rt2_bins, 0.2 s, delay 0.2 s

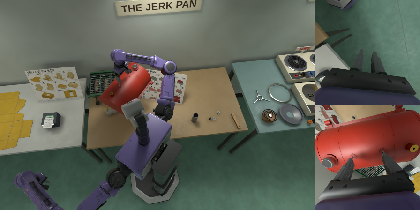R 467 -317 489, 0 1 -100, -4 100 1, 83. L 456 515 312, 0 0 -100, -4 100 0, 25. Base. Camera -207 248 1591, 27 -40 -88, -83 -55 0

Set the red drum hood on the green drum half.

0 128 128 128 128 128 128 0 128 128 128 128 128 128 186 130 128 128
